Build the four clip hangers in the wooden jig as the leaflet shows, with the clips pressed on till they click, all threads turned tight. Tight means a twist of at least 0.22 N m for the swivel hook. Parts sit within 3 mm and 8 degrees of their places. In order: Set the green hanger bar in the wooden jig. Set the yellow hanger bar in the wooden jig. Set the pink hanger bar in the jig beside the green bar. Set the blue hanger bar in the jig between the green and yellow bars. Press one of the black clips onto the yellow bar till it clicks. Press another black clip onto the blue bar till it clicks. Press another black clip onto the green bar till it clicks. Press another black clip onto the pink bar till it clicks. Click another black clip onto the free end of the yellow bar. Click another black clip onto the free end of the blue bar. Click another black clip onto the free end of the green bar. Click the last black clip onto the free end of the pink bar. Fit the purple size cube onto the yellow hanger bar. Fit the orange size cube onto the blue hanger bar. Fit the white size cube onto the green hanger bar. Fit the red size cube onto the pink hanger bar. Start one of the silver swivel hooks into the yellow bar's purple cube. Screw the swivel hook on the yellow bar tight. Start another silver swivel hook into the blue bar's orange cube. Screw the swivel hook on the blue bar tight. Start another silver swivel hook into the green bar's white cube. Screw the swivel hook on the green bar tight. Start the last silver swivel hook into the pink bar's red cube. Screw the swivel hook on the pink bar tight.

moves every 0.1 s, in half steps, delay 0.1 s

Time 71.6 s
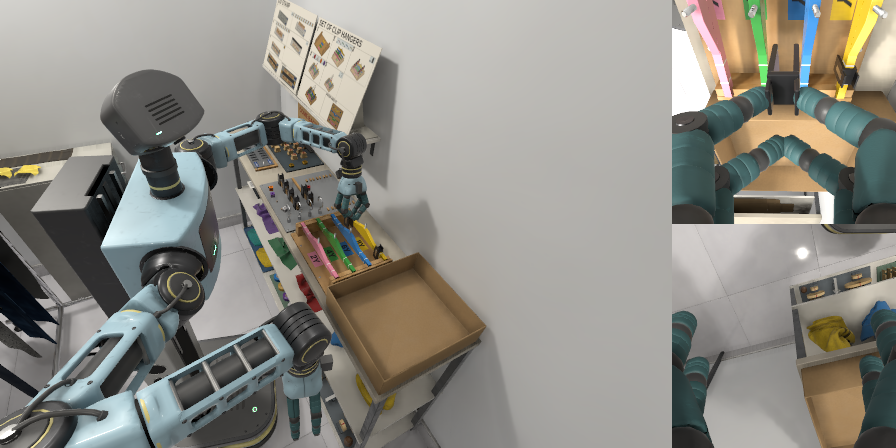C543 R495666312500600500480500598111t519434631i519566631m481566631r481434631e431606271 L527668445511597477589501546013t519514629i519485631m481496626r481505626e459626500

L549538458
L537554470
L526570479
L516580488
L509574496
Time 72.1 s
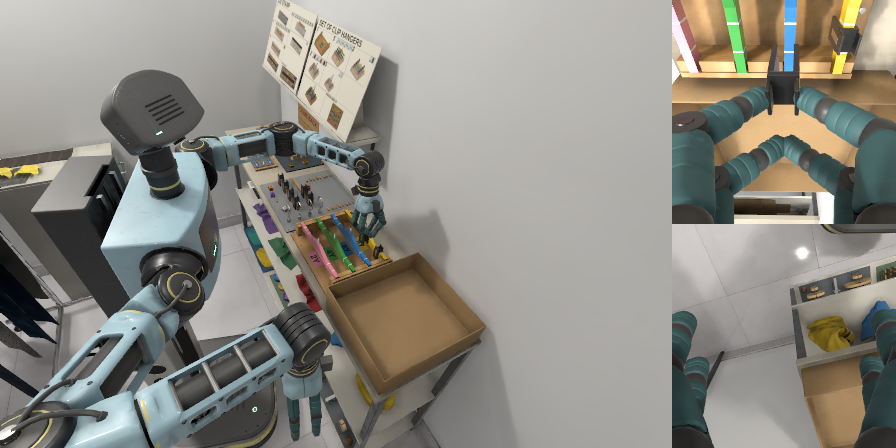C543 R495666312500600500480500598111t519434631i519566631m481566631r481434631e431606271 L539679434511597477589501546013t519514629i519485631m481496626r481505626e469631488

L503556501t499462472i501552440r500459453
L499532503
hold
hold
hold
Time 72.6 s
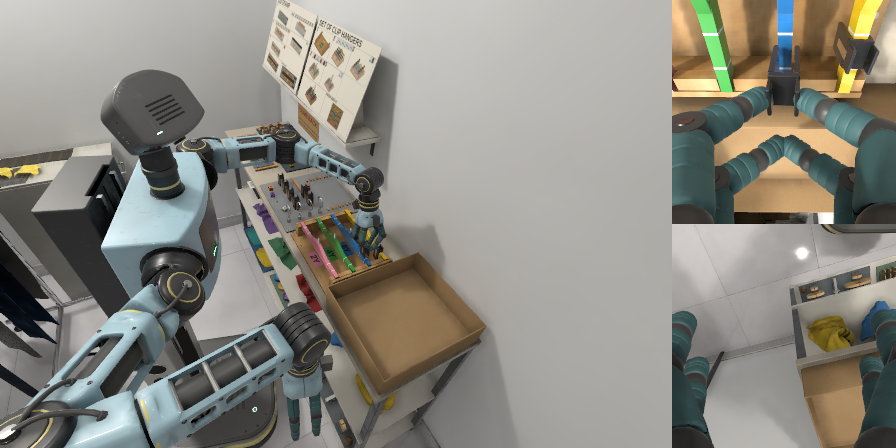C543 R495666312500600500480500598111t519434631i519566631m481566631r481434631e431606271 L540688434512597477589500546013t518514629i519485631m481496626r481505626e469634487

hold
hold
L497500503
L496500506
hold
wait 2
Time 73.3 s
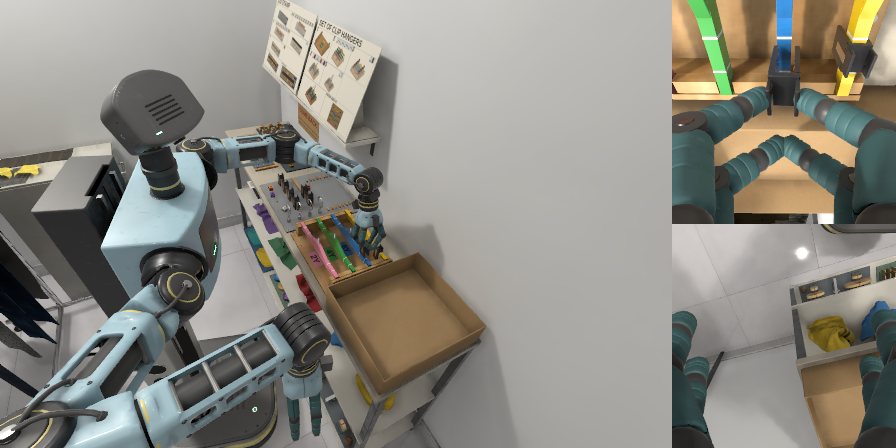C543 R495666312500600500480500598111t519434631i519566631m481566631r481434631e431606271 L540689434512597477589500546013t518514629i519485631m481496626r481505626e468634488

L498502501498500505500
L499506503496500511500
L499514503
L499522503
L498532501
L498536501
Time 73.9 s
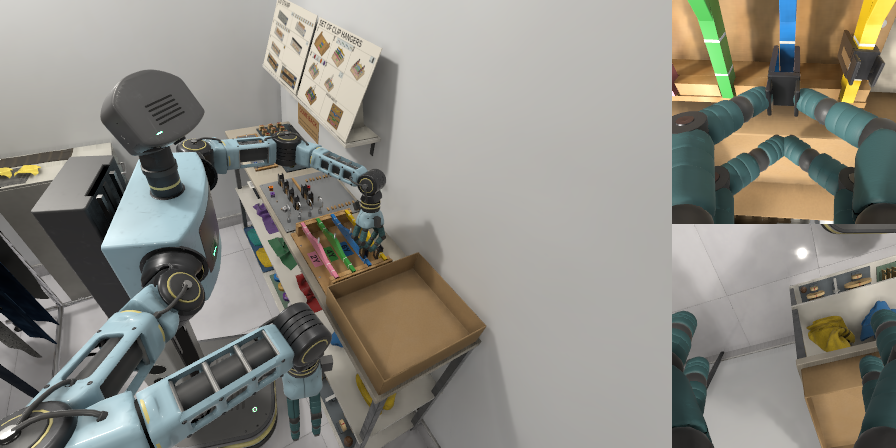C543 R495666312500600500480500598111t519434631i519566631m481566631r481434631e431606271 L540691435507597475589505546013t518514629i519485631m481496626r481505626e469636486

L496538502
L498538501
L497534503
L499530503
L499524503t500463473i500552439m500541453
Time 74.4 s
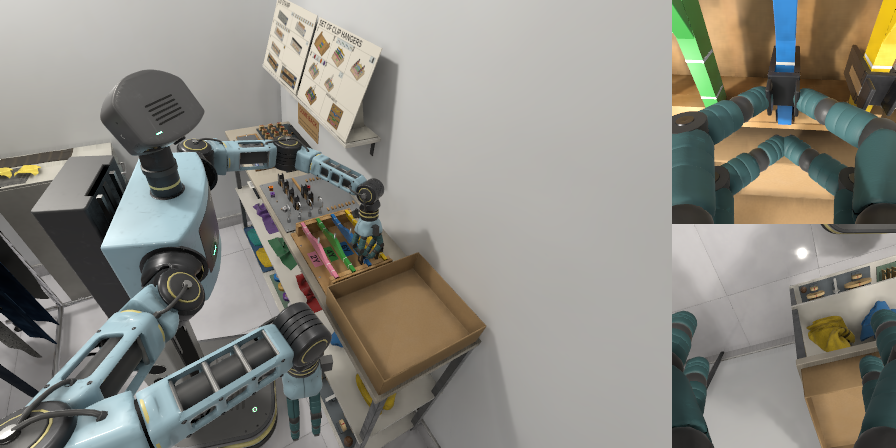C543 R495666312500600500480500598111t519434631i519566631m481566631r481434631e431606271 L540700435507597475589505546013t518514629i519485631m481496626r481505626e469640485

L496526502
L498526501t501462470i500552442
hold
hold
hold
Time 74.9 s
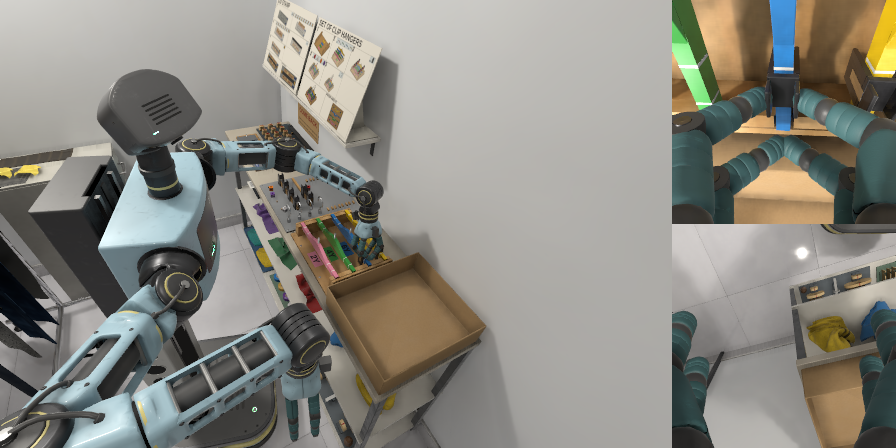C543 R495666312500600500480500598111t519434631i519566631m481566631r481434631e431606271 L541701434507597476589505546013t519513628i519484630m481496626r481505626e470640484

L497516503498500501500t500463472i500553444
L497510503t500470481i500547462m500535467r500464467
L497504503t500489495i500520491m500514491r500485491
L497498503t500501500i500499500m500499500r500501500
Lt500503500i500497500m500497500r500503500
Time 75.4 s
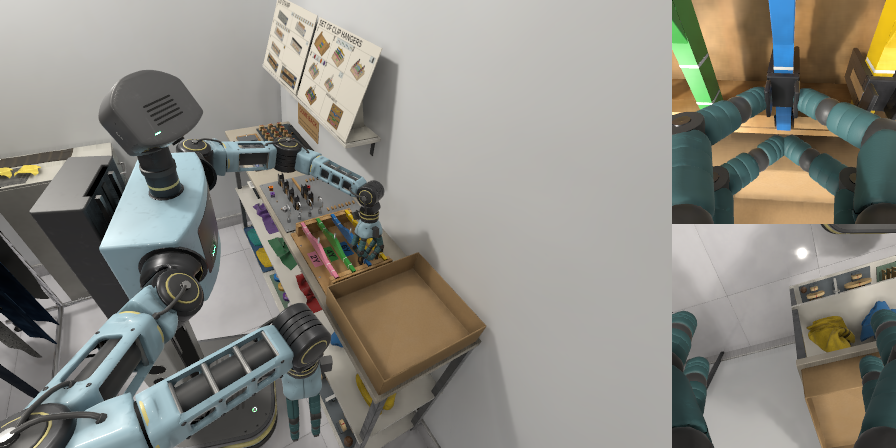C543 R495666312500600500480500598111t519434631i519566631m481566631r481434631e431606271 L541700435507597475589505545016t519515628i519483630m481494627r481506627e470640484

L496498502t500504500i500495500m500496500r500505500
Lt500510501i500493500m500487502r500513502
L496494500t500511502i500492500m500485503r500514503
L496482502t500506503i500496501m500486504r500513504
L497466503t500499502i500502501m500494503r500506503
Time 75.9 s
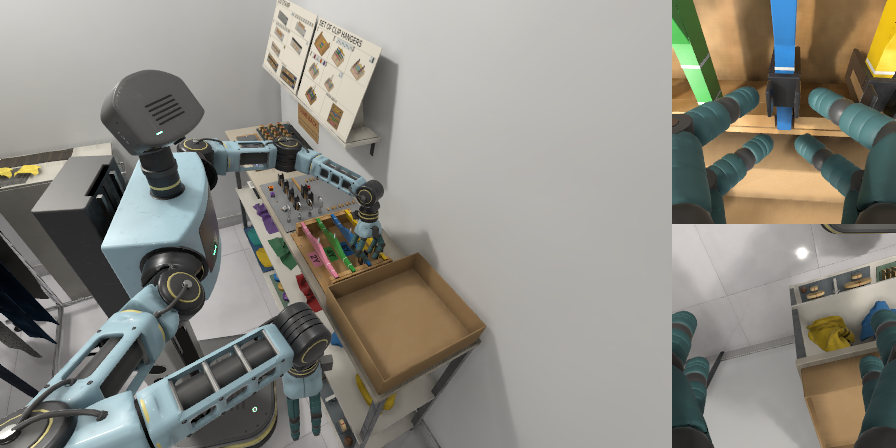C543 R495666312500600500480500598111t519434631i519566631m481566631r481434631e431606271 L540700435507597475589505545034t519525629i519475630m481482629r481518629e469640485

L494448507
L489438514t500501500i500501500m500500501
L478440528t500491497i500515495m500515495r500484495
L467446542t500499500i500502500m500502500r500498500
L454460559t500490497i500515495m500514495r500486495
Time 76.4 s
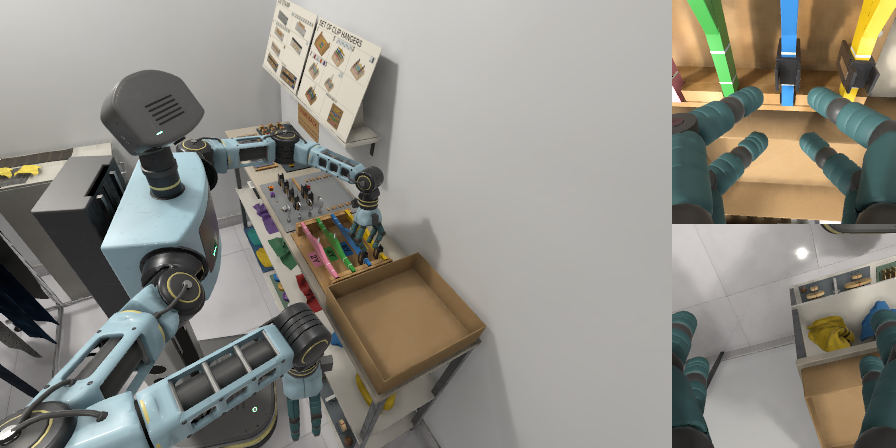C543 R495666312500600500480500598111t519434631i519566631m481566631r481434631e431606271 L537687439507597475589505546019t519519629i519484629m481485629r481514629e466634491

L443470573499500498500t500502502i500495502m500493502r500507502
L435486588
L427496598e419490577
L423506604
L421510605501502502500t500501500
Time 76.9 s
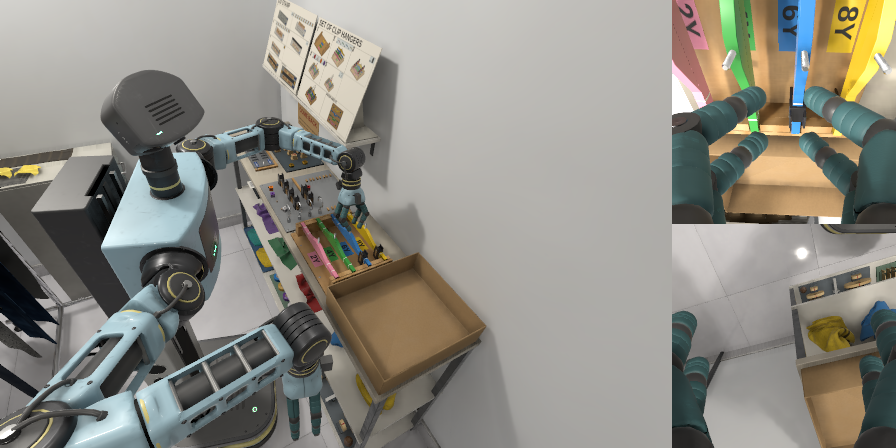C543 R495666312500600500480500598111t519434631i519566631m481566631r481434631e431606271 L525684455509596475589504546025t519521631i519480631m481480631r481520631e454633504

L421512605502502499500
L421512605
L421512605
L423512604
L423514604
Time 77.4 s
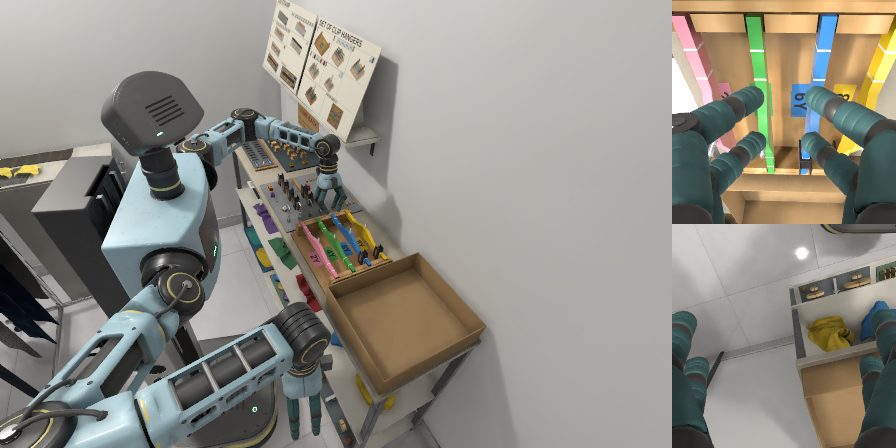C543 R495666312500600500480500598111t519434631i519566631m481566631r481434631e431607271 L505686481510596475589502545026t519522631i519479631m481479631r481521631e427632518

L422514602502500499500
L422512602
L422512602
L422512602
L422512602
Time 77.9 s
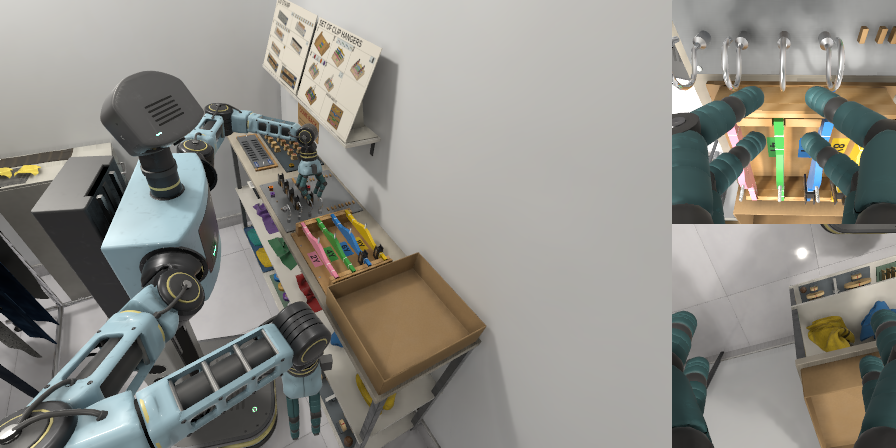C543 R495666312500600500480500598111t519434631i519566631m481566631r481434631e431607271 L489689502511596476589501545026t519522631i519479631m481479631r481521631e409631520

L422512602502500499500
L424510602
L424510602
L427512598
L436514585502498499500
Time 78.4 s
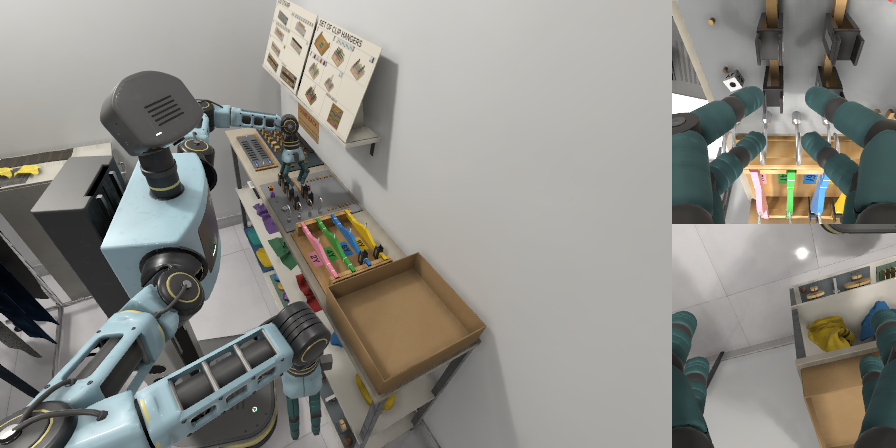C543 R495666312500600500480500598111t519434631i519566631m481566631r481434631e431607271 L470692527511596476589501545026t519522631i519479631m481479631r481521631e392628517

L447518566
L466522540
L482524519
L494518505
hold
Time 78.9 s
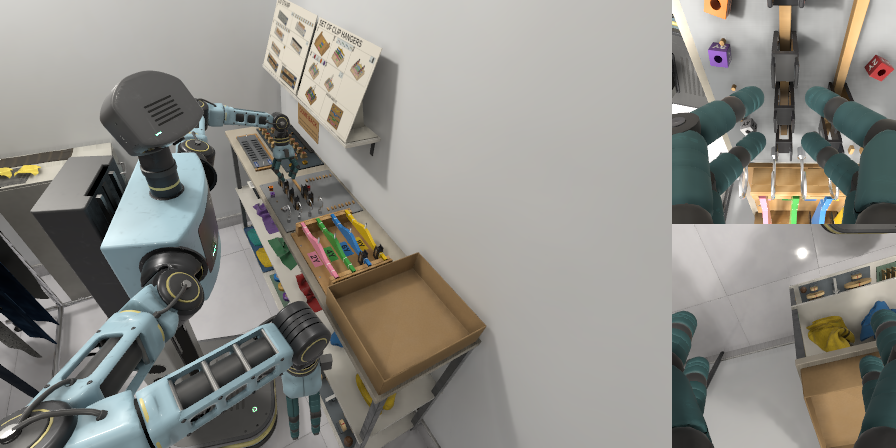C543 R495666312500600500480500598111t519434631i519566631m481566631r481434631e431607271 L463697536512596476589500546026t519522631i519479631m481479631r481521631e389627516

hold
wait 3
L501498497
hold
hold
L501500497
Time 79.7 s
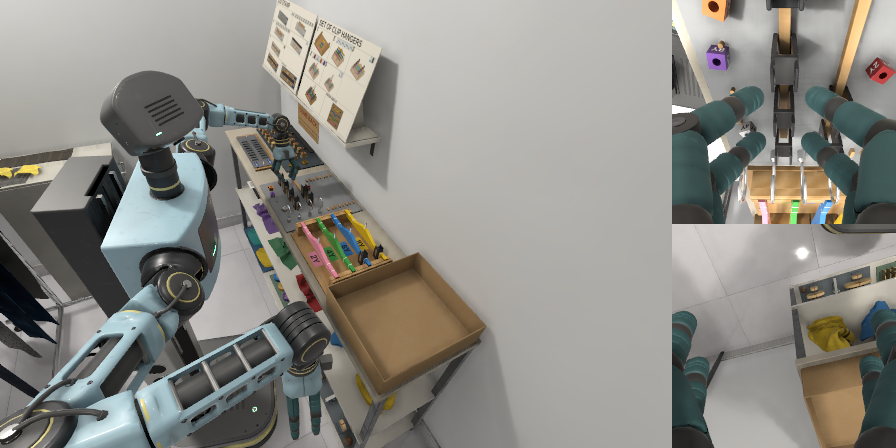C543 R495666312500600500480500598111t519434631i519566631m481566631r481434631e431607271 L463697536512596477589500546026t519522631i519479631m481479631r481521631e390627516

hold
hold
L497498499
L497504499
L497516499
L497526499
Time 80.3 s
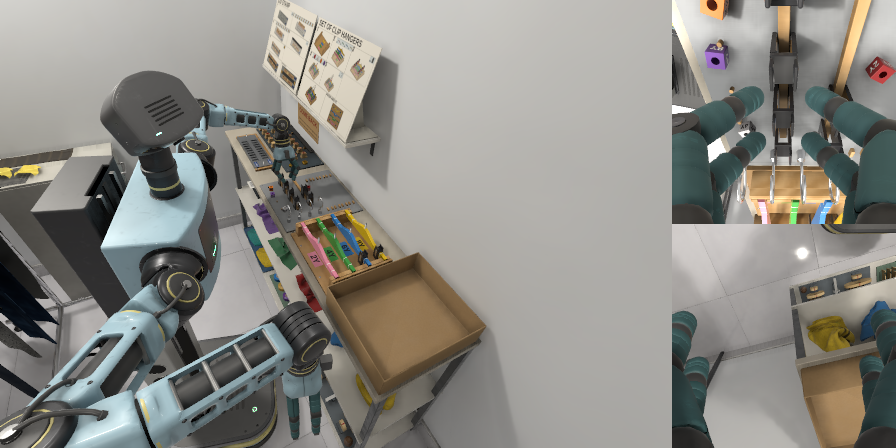C543 R495666312500600500480500598111t519434631i519566631m481566631r481434631e431607271 L463698536512596477589500546026t519522631i519479631m481479631r481521631e390627516

L497530499
L497526499t500495500i500505500m500505500r500495500
L497516499
L497508499t500495500i500505500m500505500r500495500
hold
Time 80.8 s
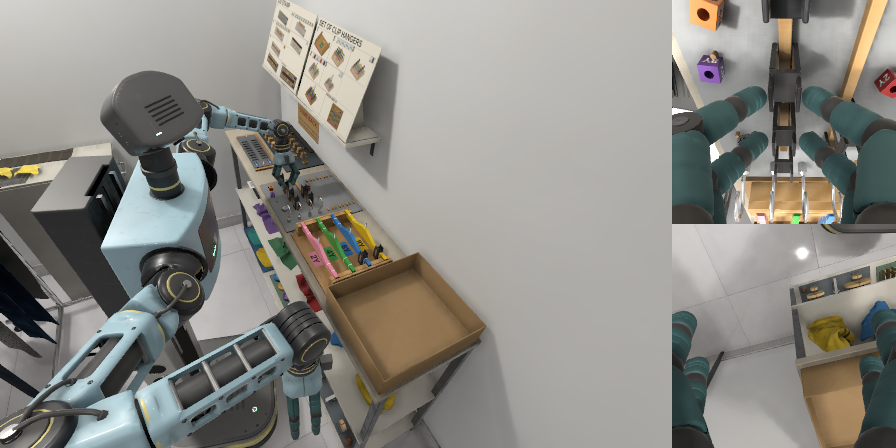C543 R495666312500600500480500598111t519434631i519566631m481566631r481434631e431607271 L463703536512596476589500546020t519518631i519482631m481482631r481518631e391627517

Lt500482492i500526488m500525488r500475488
Lt500468480i500545466m500544467r500456466
Lt500463472i500550452m500545455r500454455
Lt500467478i500547459m500535468r500465468
Lt500468480i500548460m500534470r500465469
